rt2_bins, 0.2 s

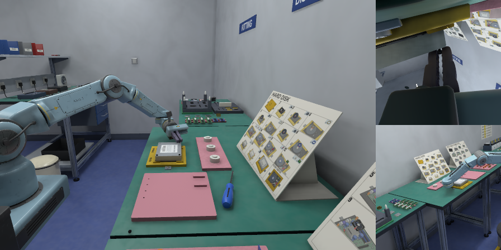R 428 -483 871, -86 -40 -32, 42 -91 1, 5. Base. Camera -508 -496 1219, 96 -3 -29, -3 -100 0

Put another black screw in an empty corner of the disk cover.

0 128 128 126 128 128 128 255 128 128 128
